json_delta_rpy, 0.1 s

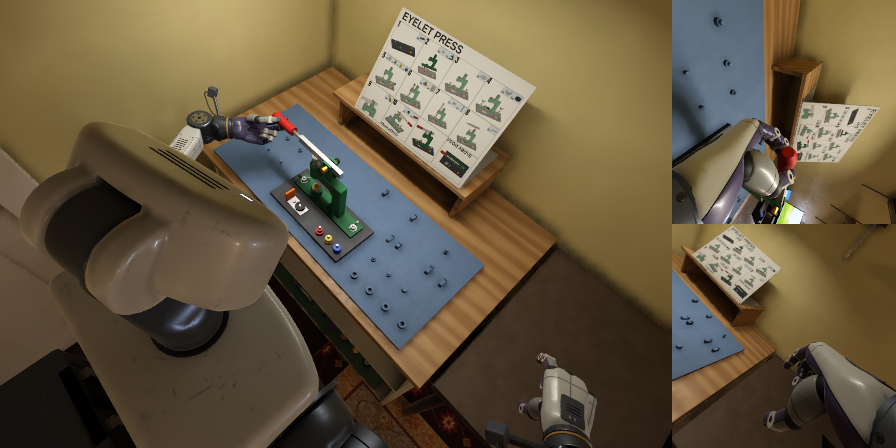R 420 -361 274, 32 12 -94, 88 32 35, 48, tips 16 3 125, 15 90 126, 6 44 74, -10 40 66, -21 39 60. L 510 486 213, 48 -76 45, -70 -1 72, 20, tips 14 -30 124, 24 -64 125, 8 -66 125, -10 -43 56, -22 -42 51. Base. Camera 71 -176 961, 38 35 -86, 74 -67 5

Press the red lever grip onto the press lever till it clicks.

{"left": {"position": {"x": 0.1, "y": -2.7, "z": 0.0}, "grip": 0.05}}
